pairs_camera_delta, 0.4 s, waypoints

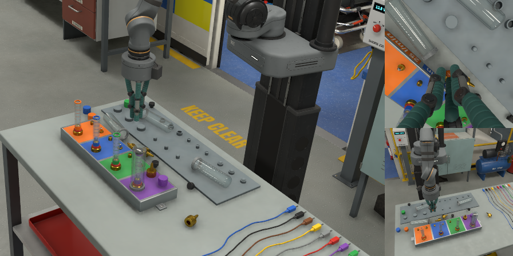R -173 -40 1825, -8 86 50, 79 -25 56, 11. Base. Camera 990, 9 -86 -50

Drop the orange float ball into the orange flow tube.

position x=-119 y=-55 z=-49 rotation rx=-0.2 ry=+0.0 rz=+0.2 grip=-2 | base forward=+0 left=+0 turn_left=+0.0
